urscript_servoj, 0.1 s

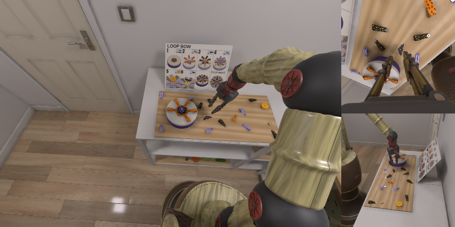R joints -9 16 24 97 17 46 -145, 562 141 121, -6 20 -98, -63 -77 -12, 32. Torso joints 173. Base. Camera 41 216 848, 47 17 -86, 34 -94 0
servoj([-0.1534, 0.2732, 0.4115, 1.6950, 0.2889, 0.8034, -2.5228])
rq_move(193)
set_torso([0.173])
set_base([0.000, 0.000, 0.0000])

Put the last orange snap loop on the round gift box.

servoj([-0.0960, 0.2993, 0.4270, 1.6759, 0.1850, 0.7678, -2.6509])
set_base([0.000, 0.000, 0.0001])
